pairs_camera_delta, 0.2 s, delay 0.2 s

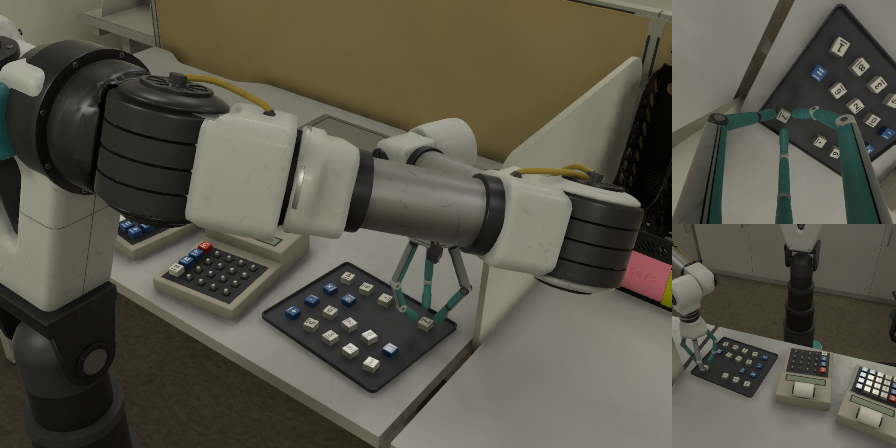R 144 139 1224, -1 84 55, -80 -33 49, 29, tips 0 -21 200, 18 10 200, -18 10 200. Camera 821, 1 -84 -55

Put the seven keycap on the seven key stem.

position x=-1 y=+5 z=+4 rotation rx=+0.2 ry=+0.0 rz=-0.1 grip=-1 index index_x=+0 index_y=+0 index_z=+0 middle middle_x=+0 middle_y=+0 middle_z=+0
